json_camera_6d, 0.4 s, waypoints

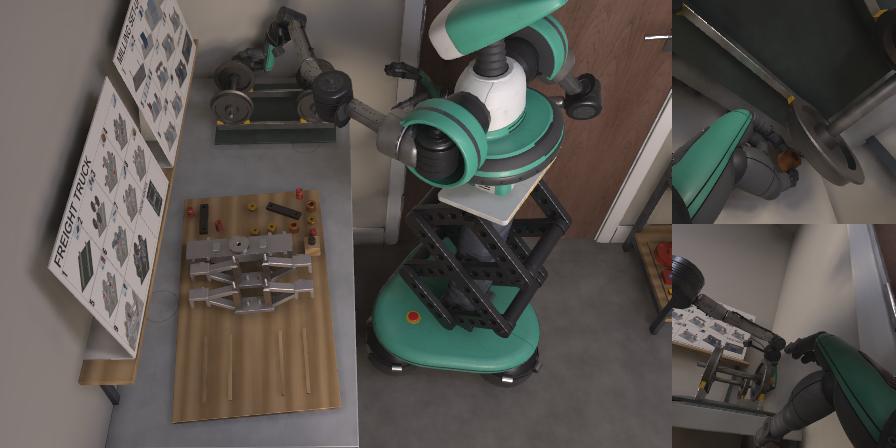R 159 -373 1861, -98 20 4, -18 -77 -61, 96, tips 15 -12 123, 21 106 124, 4 106 125, -13 107 122, -28 104 102. L -275 -453 1881, -95 7 30, -28 -58 -76, 11, tips 15 -29 124, 15 -64 125, 7 -45 63, -10 -42 56, -22 -42 50. Base. Camera 1299, -1 -61 -79
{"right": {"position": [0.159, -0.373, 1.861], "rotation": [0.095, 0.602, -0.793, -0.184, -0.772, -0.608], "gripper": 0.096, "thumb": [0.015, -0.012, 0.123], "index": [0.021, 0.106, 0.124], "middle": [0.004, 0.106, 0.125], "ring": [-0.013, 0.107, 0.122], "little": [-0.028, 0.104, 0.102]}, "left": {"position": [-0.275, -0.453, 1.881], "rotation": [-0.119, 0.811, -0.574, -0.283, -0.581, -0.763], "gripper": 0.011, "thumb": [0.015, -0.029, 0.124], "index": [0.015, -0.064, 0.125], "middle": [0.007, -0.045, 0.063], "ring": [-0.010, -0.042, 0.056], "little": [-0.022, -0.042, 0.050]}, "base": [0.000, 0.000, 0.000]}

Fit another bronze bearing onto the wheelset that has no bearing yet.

{"right": {"position": [0.159, -0.373, 1.860], "rotation": [0.095, 0.602, -0.793, -0.183, -0.772, -0.609], "gripper": 0.096, "thumb": [0.015, -0.012, 0.123], "index": [0.021, 0.106, 0.124], "middle": [0.004, 0.106, 0.125], "ring": [-0.013, 0.107, 0.122], "little": [-0.028, 0.104, 0.102]}, "left": {"position": [-0.278, -0.447, 1.873], "rotation": [-0.105, 0.823, -0.558, -0.283, -0.563, -0.776], "gripper": 0.000, "thumb": [0.016, -0.038, 0.121], "index": [0.017, -0.055, 0.123], "middle": [0.007, -0.045, 0.062], "ring": [-0.010, -0.043, 0.056], "little": [-0.022, -0.042, 0.050]}, "base": [0.000, 0.000, 0.000]}
